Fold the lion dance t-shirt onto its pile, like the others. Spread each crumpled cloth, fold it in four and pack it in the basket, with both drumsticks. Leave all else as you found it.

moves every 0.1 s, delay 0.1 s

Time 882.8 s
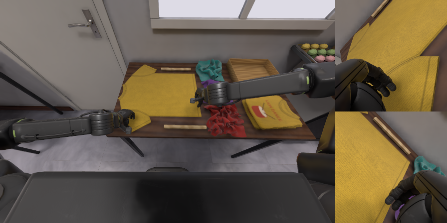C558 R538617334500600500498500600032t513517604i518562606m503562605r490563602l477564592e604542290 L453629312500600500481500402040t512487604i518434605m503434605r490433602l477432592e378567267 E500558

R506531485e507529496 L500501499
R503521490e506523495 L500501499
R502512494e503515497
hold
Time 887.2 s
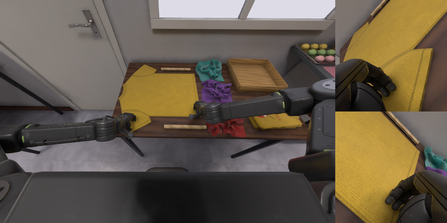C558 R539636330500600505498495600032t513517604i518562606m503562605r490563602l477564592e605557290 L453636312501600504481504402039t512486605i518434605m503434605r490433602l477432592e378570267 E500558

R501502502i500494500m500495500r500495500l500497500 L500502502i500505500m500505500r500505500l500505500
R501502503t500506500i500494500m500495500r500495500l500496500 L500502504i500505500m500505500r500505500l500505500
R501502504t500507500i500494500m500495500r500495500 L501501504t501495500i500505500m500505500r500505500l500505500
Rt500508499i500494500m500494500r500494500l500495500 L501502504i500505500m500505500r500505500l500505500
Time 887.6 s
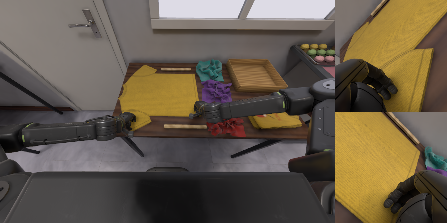C558 R539636331500600505498495600026t512517605i518555606m503556605r490556602l477561592e605557291 L453636312501600504481504402032t512485605i518440605m503440605r490440602l477439592e378570267 E500558

R501502503t500509499i500493500m500494500r500494500l500495500 L501502503t500495500i500505500m500505500r500505500l500505500
R501502503t500509499i500493500m500494500r500494500l500494500 L500502503t500494500i500505500m500505500r500505500l500505500
R501501503i500493499m500494499r500494500l500494500 L500502503i500505500m500505500r500505500l500505500
R500501502t500505500i500492499m500494500r500494500l500494500 L500501503t501493500i500505500m500505500r500505500l500505500
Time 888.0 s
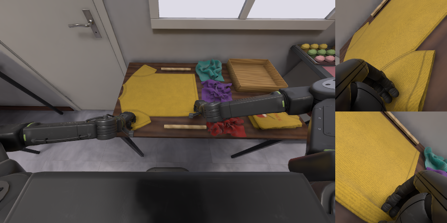C558 R539636332500600505498495600010t512526605i518548606m503549606r490549602l477554592e605557290 L453636313501600504481504402023t512482605i518446605m504447605r490446602l477445592e379570267 E500558

R500502501t500505500i500493499m500494500r500494500l500494499 L501502503t501493500i500505500m500506500r500505500l500505500
Rt500506500m500495500r500494500l500494499 L501502503t501493500i500505500m500506500r500505500l500505500
Rt501507500i500496499m500494500r500494499l500494500 Lt500493500i500506500m500506500r500506500l500505500
Rt501510497i499496498m500497498l500493500 L500501502t500493500i500506500m500506500r500506500l500505500
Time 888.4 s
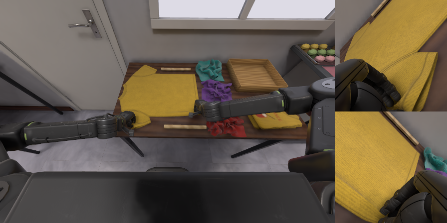C558 R539636332500600506498494600002t512528606i518541605m503544606r489542603l476547592e604557291 L453636314501600505481505402010t512476605i518452606m503453606r490452602l477451592e379570268 E500558

Rt503524490i498488494m501493496 Lt500492499i500506499m500506499r500506500l500505500
R501502500t505535481i497481490m501490494 L500502500t500492499i500506498m500506499r500506500l500505500
Rt506538478i497478488m501489494 Lt500493499l500504500
Rt505537479 L500502499t501492498m500502499
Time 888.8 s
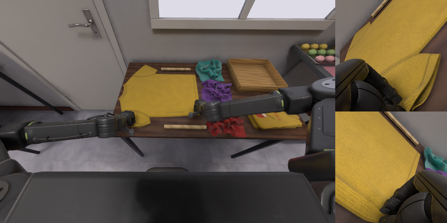C558 R539636332500600506498494600000t512531605i518541605m504542605r489538602l476540592e604557291 L453636315501600505481505402000t512470605i518458605m503459606r489458603l476457592e379570268 E500558

Lt503478491i499510496m501506496
Lt505467483i498517492m501510494
Lt505464479i497519490m501511493
Li496519490m501512494
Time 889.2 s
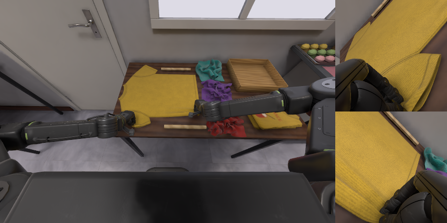C558 R539636333500600506498494600000t512531605i518541605m503541605r489538602l476540592e605557291 L453636315501600505481505402000t512468605i519459605m504459606r489462603l476460592e379571268 E500558

hold
hold
R501497500 L500492502
R501493501 L500482505i497520490
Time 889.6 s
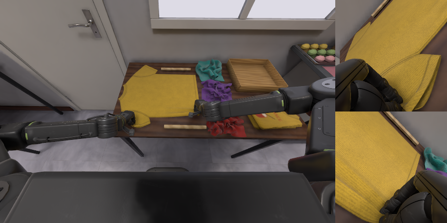C558 R539636333500600506498494600000t512531605i518541605m503541605r489538602l476540592e604557290 L454636315501600505481505402000t512467604i518459605m502460605r489462603l476460592e379571268 E500558

R501489503499500500500 L500473509
R500487504 L501469512t506466480
R500486506 L501468515499500500500m503512493
R500486507499500500500 L501469518t507468481
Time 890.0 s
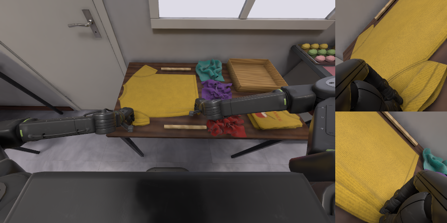C558 R540634333500600505498495600000t512532605i518541605m503541605r489538602l476540592e605555290 L453631316501600505481505402000t511464603i518460605m502460606r489462603l476460592e379568268 E500558

R500487509 L500470521
R500487510499500500500 L500472524499500500500
R500488510498500500500 L500474526498500501500i497520489
R500489511 L501475528
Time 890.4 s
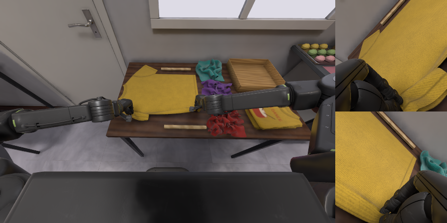C558 R540630336500600504498496600000t512532605i518541605m503541605r489538602l476540592e605553290 L453621323501600504481504402000t511463604i518459605m502459606r489462603l476460592e379564270 E500558

R500490512498500500500 L501478530498500501500e508488518
R500491513498500500500 L501480532498500500500
R500492513498500500500 L501483534
R501492514498500500500 L501485535498500500500
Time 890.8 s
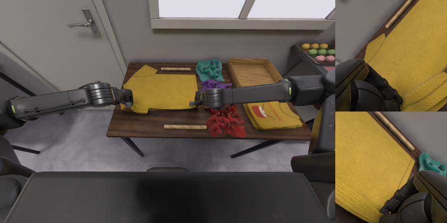C558 R539627339500600502498498600000t512532605i518541605m503541605r489538602l476540592e604550291 L454614332500600501481501402000t511463603i518459605m502459607r489462603l476460592e381561275 E500558

R500494514498500500500 L501488536
R500495514498500500500 L500491534498500500500
R500497510 L500494526
hold
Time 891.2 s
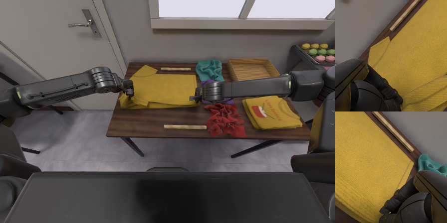C558 R540625344500600499498501600000t512532605i518541605m503541605r489538602l476540592e603548292 L454610342500600499481499402000t511463603i518459605m502459607r489462603l476460592e384559281 E500558

hold
hold
hold
hold
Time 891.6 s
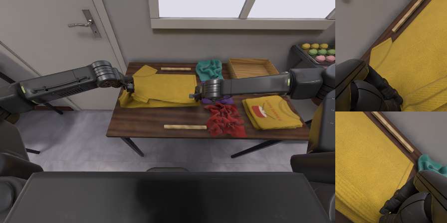C558 R539625345500600498498502600000t512532605i518541605m503541605r489538602l476540592e602548292 L454610346500600498481498402000t511463603i518459605m502459607r489462603l476460592e386559282 E500558

hold
hold
L500500499
L499500499
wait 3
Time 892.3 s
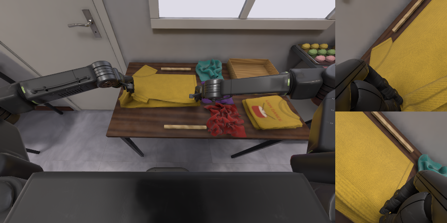C558 R540625345500600498498502600000t512532605i518541605m503541605r489538602l476540592e602548292 L454610346500600498481498402000t511463603i518459605m502459607r489462603l476460592e386559282 E500558

hold
R501500502497500500500 L501500507498500501500
R501500505495500500500 L501500515496500502500
R501500509491500500500 L501501525492501502500
R501500512489500500500 L501503532490500502500
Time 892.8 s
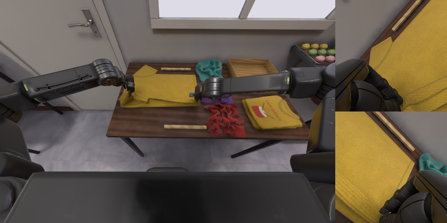C558 R540625346500600496498504600000t512532605i518541605m503541605r489538602l476540592e602548293 L454610348499600496481496402000t511463603i518459605m502459607r489462603l476460592e387559284 E500558

R501501514488500500500e486491510 L501505535489500502500e527497528
R501502514488500500500 L501507536489500503500e530498529
R500502513489500500500 L501509532489500502500e530500527
R500502511491500500500 L501510527491500502500e527501523
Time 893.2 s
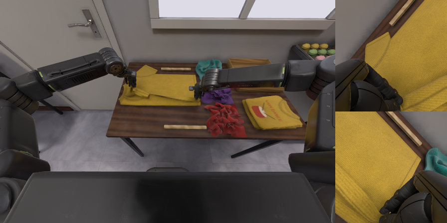C558 R540626350500599483498517599000t512532605i518541605m503541605r489538602l476540592e598546295 L454612359496599483481483403000t511463603i518459605m502459607r489462603l476460592e394559291 E500558

R500502507494500500500 L501507518494500501500
hold
hold
R500499499
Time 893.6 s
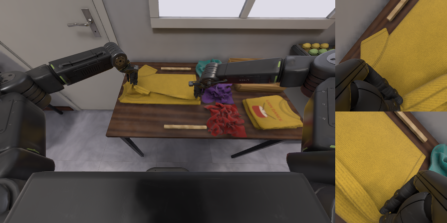C558 R540626352500597476498524597000t512532605i518541605m503541605r489538602l476540592e595545297 L454614365495597476481476405000t511463603i518459605m502459607r489462603l476460592e400558296 E500558

hold
L500500499
hold
R500499498 L500500498
R500499496 L500500497 B502500500
R500499495 L500499495 B504500500
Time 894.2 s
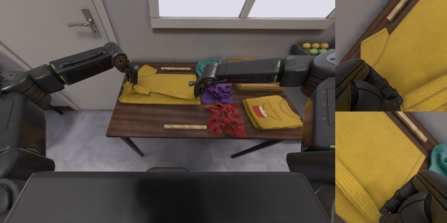C558 R540626352500597476498524597000t512532605i518541605m503541605r489538602l476540592e595545297 L454614365495597477481476405000t511463603i518459605m502459607r489462603l476460592e401558297 E500558

R500500493 L500500493 B506500500
R500500491 L500500491 B507500500
R500500487 L500499487 B509500500
R500499485 L499499485 B511500500
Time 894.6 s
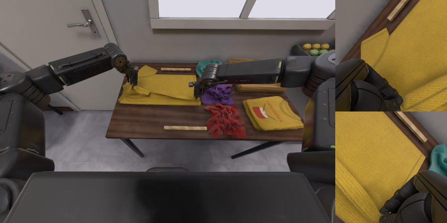C558 R540626350500597476498524597000t512532605i518541605m503541605r489538602l476540592e596545297 L454614363495597477481476405000t511463603i518459605m502459607r489462603l476460592e400558296 E500558

R500499483499500500500 L500499483 B513500500
R500500482 L500500482 B514500500
R500500480 L500500480 B515500500
R500500479 L500499479 B516500500
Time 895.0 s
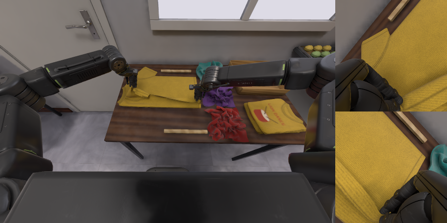C558 R540626346500597476499524597000t512532605i518541605m503541605r489538602l476540592e598544296 L454614359495597477481476405000t511463603i518459605m502459607r489462603l476460592e397558294 E500558

R500499478 L499499477 B516500500
R500499477e506497495 L500499477 B517500500
R500499476 L500499476 B517500500
R500499476 L500499476 B517499500
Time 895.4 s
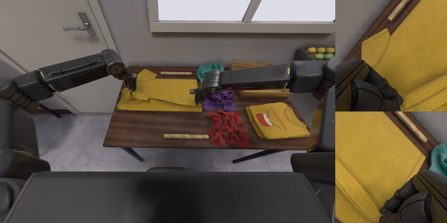C558 R540626340500597476499524597000t512532605i518541605m503541605r489538602l476540592e600544294 L454614353495597477481477405000t511463603i518459605m502459607r489462603l476460592e394559292 E500558

R500500476 L500500476 B517499500
R500499476 L500499476 B517500500
R500500477 L500499477 B516500500
R499499478 L499500478 B515500500
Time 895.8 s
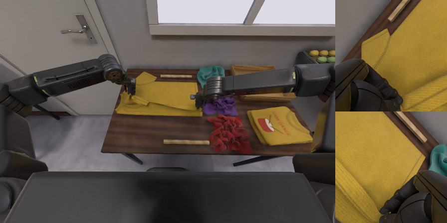C558 R540626333500597476498524597000t512532605i518541605m503541605r489538602l476540592e602544292 L454614346495597477481477405000t511463603i518459605m502459607r489462603l476460592e390559288 E500558

R500499479 L500499479 B515500500
R500499480 L501499480 B513500500
R500500482 L500499483 B512500500
R500500484 L500499484 B510500500
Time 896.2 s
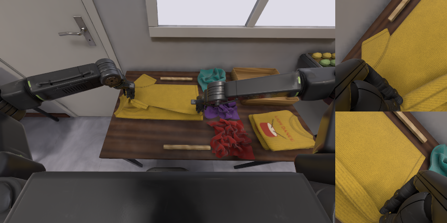C558 R540626326500597476498524597000t512532605i518541605m503541605r489538602l476540592e605545290 L454614339495597477481477405000t511463603i518459605m502459607r489462603l476460592e388559285 E500558

R500499486 L500499486 B509500500
R500500489 L500500489 B507500500
R500499492 L500499492 B505500500
R500500494 L500500494
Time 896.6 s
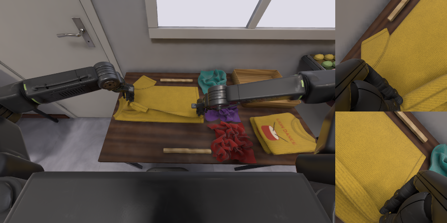C558 R540626322500597476498524597000t512532605i518541605m503541605r489538602l476540592e606545289 L454614335495597477481476405000t511463603i518459605m502459607r489462603l476460592e386559283 E500558

L500499496
hold
hold
hold
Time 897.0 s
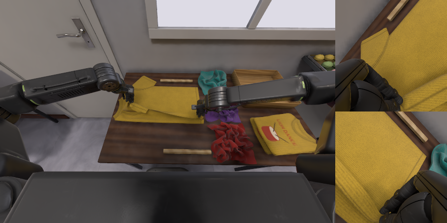C558 R539626321500597476498524597000t512532605i518541605m503541605r489538602l476540592e606545289 L454614334495597477481476405000t511463603i518459605m502459607r489462603l476460592e386559283 E500558

hold
hold
R500500500497500500500 L500501501497500500500
R500500502494500500500 L500503503494499501500e507497509
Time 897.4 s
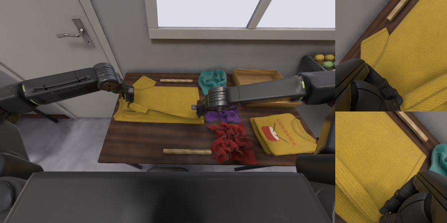C558 R540626321500597475498525597000t512532605i518541605m503541605r489538602l476540592e606545289 L454614334495597477481476405000t511463603i518459605m502459607r489462603l476460592e386559283 E500558

R500501504490500500500 L501506506491499502500e510491514
R500502505488500500500 L501508508489499502500e513488517
R500503505486500499500 L501509509487499502500e518487521
R500503506484500499500 L501510510485498502500e520487522
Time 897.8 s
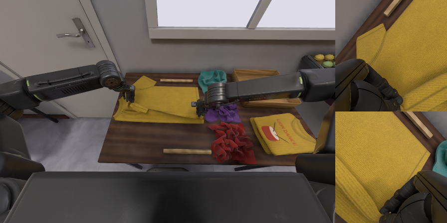C558 R540626322500595468499532595000t512532605i518541605m503541605r489538602l476540592e605545290 L454616335494595469482469407000t511463603i518458605m502459607r489462603l476460592e388557286 E500558

R500503506482500499500 L500512511483498503500e523487524
R499503506481500500500 L500514511482498503500e526488525
R500504506481500500500 L500515511482498503500e528490525
R500504506481500500500 L500515511482498503500e531493525
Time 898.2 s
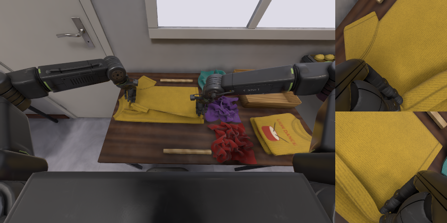C558 R540627323501589454499546589000t512532605i518542605m503541605r489538602l476540592e601544293 L454619338493589455485455412000t511463603i518458605m502459607r489462603l476460592e395553293 E500558

R500505505481500500500 L500515510483498503500e532495524
R499505504482500500500 L500516509483498503500e533498523
R499505504483500500500 L501515507484498502500e532499520
R499505503484500500500 L501515506486498502500e531501518
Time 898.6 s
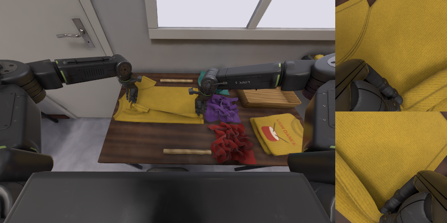C558 R540629324501576435499565576000t512533605i518542605m503541605r489538602l476540592e596547297 L454625341491577437488436424000t511462603i518458605m502459607r489462603l476460592e404552299 E500558

R500504502486500500500 L500512505488498502500e528502515
R500504501489500500500 L500511504490499502500e525507513
R500502501493500500500 L500507503493499501500e518504508
L500504501e511505505
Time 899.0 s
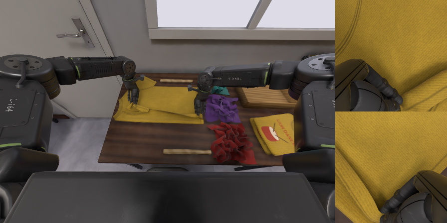C558 R539630325501565424499576565000t512533605i518542605m503541605r489538602l476540592e592550300 L454629342491567426491426434000t511462603i518458605m502458607r489462603l476460592e412552304 E500558

hold
R500500498
hold
hold
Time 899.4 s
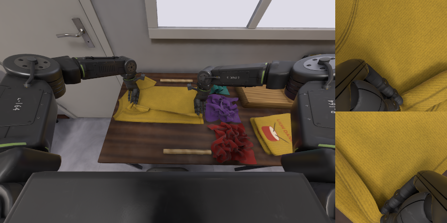C558 R539630325501562421499579562000t511533604i518542605m503542605r489538602l476540592e591550300 L454630343491564424492423436000t510461603i518459605m502457607r489462603l476460592e414553305 E500558

Lt507471482
hold
hold
hold
R500499499499500500500 Li498513492
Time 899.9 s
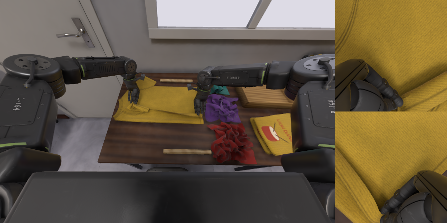C558 R539630325501562422499578562000t511533604i518542605m503542605r489538602l476540592e591550300 L454630343491564424492423436000t510457602i517466602m501455609r489462603l476460592e414553305 E500558

Lt507476484
hold
hold
hold
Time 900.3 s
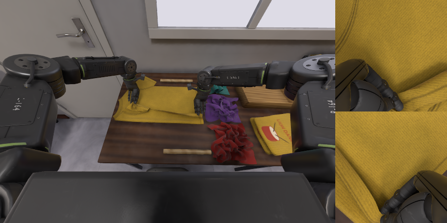C558 R539630325501561421499579561000t511533604i518542605m503542605r489538602l476540592e591551300 L454630343491564424492423436000t510456601i517467601m501454609r489462603l476460592e414553305 E500558

Li498511493
Rt505529484i497483491m501492495r500503501l500503501 Lt506482489i499506496m503514492r500497500l500498500
Rt503511494i499500499m501503498r500507500l499508501 Lt504499499i501491503m502502496r499491501l499491501
Rt501493500i499511500m501512500r499515501l499516501 Lt503517503i501480504m501493497r500485500l499486501
Rt501488501i500514501m501511500r500515500l500515500 Lt502523504i501481504m501489499r500485500l500486500
Rt501485501i499514499m501513500l501511499 Lt503528505i501481503m502490498r501489500
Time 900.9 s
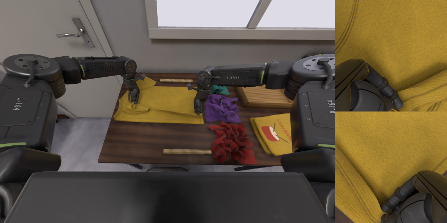C558 R539630325501561421499579561000t511534604i518544606m503544605r489542602l476545592e591551300 L454630343491564424492423436000t510455600i517465602m502452608r489456603l476455592e414553305 E500558

Rt500492500i500507499m500506500r501506500 Lt504520503i500486502m502494498r500495499l501495499
Lt501505500m501499498l501497499
Ri500499500 Lt500498500m500501500
Rt500501500
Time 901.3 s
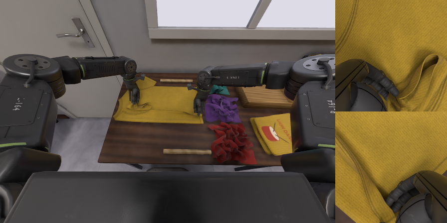C558 R539630325501561421499579561024t512521604i518558605m503557605r490556602l476558592e591551300 L454630343491564424492423436025t513481604i518444605m504442605r489444602l477443592e414553305 E500558

hold
R500499503502500500500 L500498502501500500500
R500498509503499500500 L500497507503500500500e506496503
R499496515505499500500 L499496513505500500500e508493504
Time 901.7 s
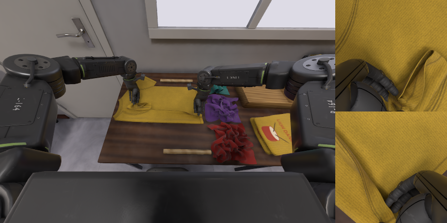C558 R539630325501561421499579561022t512522604i518557605m503557605r490557602l476558592e591551300 L454630343491564424492423436022t513478605i518443605m503443605r489443602l477442591e414553305 E500558

R499494518506499500500 L499494517507500500500e509491504
R499493519508500500500 L499493518508500499500
R499492519509500500500 L499491518509500499500
R499491519511500500500 L499490518510500499500
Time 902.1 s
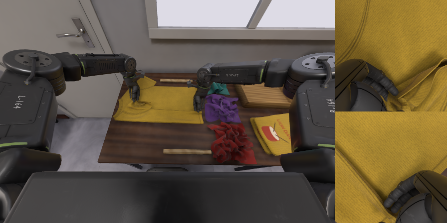C558 R539629330502566425499575566022t512522604i518557605m503557605r490557602l476558592e590550301 L454629348491568428492427432022t513478605i518443605m503443605r489443602l477442591e416550306 E500558

R499490518511500500500 L500490517511500499500
R499489517512500500500 L500489516511500499500
R500489515512500501500 L500489514511500499500
R500489512512500501500 L499488512511500499500
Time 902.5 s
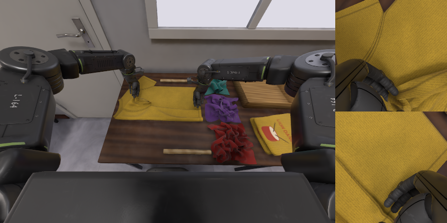C558 R539627336502572431499569572022t512522604i518557605m503557605r490557602l476558592e590548301 L453626353492575434491434426022t513478605i518443605m503443605r489443602l477442591e416549306 E500558

R500489509511500501500 L499488510510500499500
R500490505510500500500 L500489507509500499500
R500492503509500500500 L500490505508500499500
R499494501507500500500 L500493502
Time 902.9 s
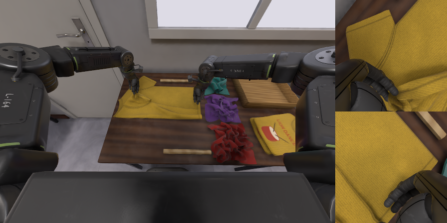C558 R539624341501581441498559581022t512522604i518557605m503557605r490557602l476558592e591545300 L453623358493582444490443418022t513478605i518443605m503443605r489443602l477442591e414546305 E500558

hold
hold
hold
hold
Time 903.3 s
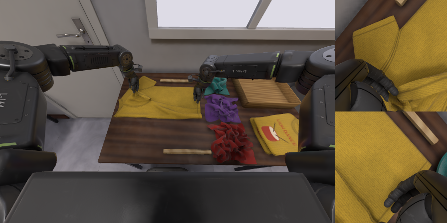C558 R539623341501584446498554584022t512522604i518557605m503557605r490557602l476558592e593544299 L453622358493585447490447416022t513478605i518443605m503443605r489443602l477442591e412545304 E500558

L500499499
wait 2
L500496496501500500500t500498500i500501500m500501500l500501500
L500492492t500495500i500505500m500505500r500504500l500505500
L500488488m500505500
L499485484501500499500t499495500i500505500m500505500r500504500l500504500
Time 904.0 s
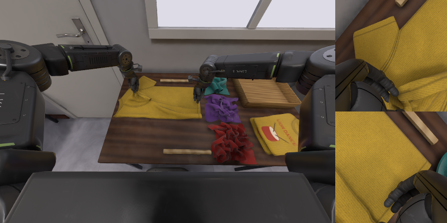C558 R539623341501584446498554584022t512522604i518557605m503557605r490557602l476558592e593544299 L453620357493585448490448415017t513475605i518446605m503446605r489445602l477444591e412544303 E500558

L500484481501500499500t499495500i500505500m500505500r500504500l500504500
L500484479502500499500t500495500i500505500m500505500r500504500l500504500
L500484477t500495500i500506500m500506500r500504500l500504500
L500485475502500500500t500495500i500506500m500506500r500504500l500504500
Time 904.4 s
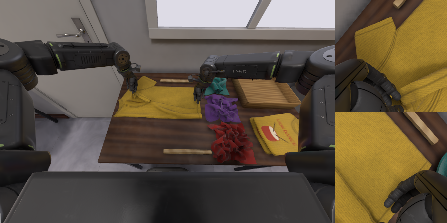C558 R539623341501584446498554584022t512522604i518557605m503557605r490557602l476558592e593544299 L453617353494586449489449415006t512470605i518451606m503451606r489450602l477449591e407541301 E500558

L500486472t500495500i500506500m500506500r500504500l500504500
L500487470501500500500t500495500i500506499m500506500r500504500l500504500
L500488468501500499500t500494499i500506498m500506499r500505500l500504500
L500489467502500499500t500493499i500503499m500503499r500505500l500505500
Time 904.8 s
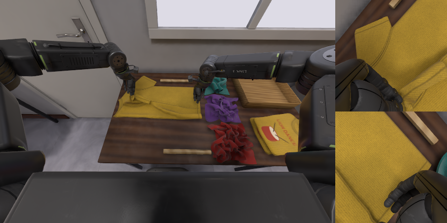C558 R539623341501584446498554584022t512522604i518557605m503557605r490557602l476558592e593544299 L453612344494587451489451414000t513466606i518458605m503457607r489455602l477454591e402537296 E500558

L500491467t502483493i499509496m501506496r500506500l500505500
L500493467502500500500t504470485i498515493m501509494
L500496467t505463478i497519490m501513493e488494487
L500498468502500500500t505465479m501513493
